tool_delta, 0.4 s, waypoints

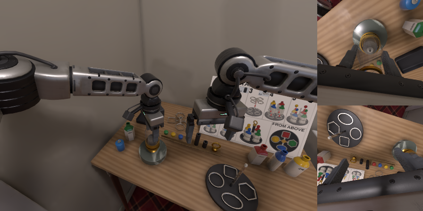R 147 293 249, 0 100 0, -100 0 -9, 110. L -26 383 347, 0 100 0, -42 0 91, 57. Base. Camera 517, 0 58 81, 100 0 0

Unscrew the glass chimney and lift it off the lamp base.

R500500500 L500500499500500399490 B500500500
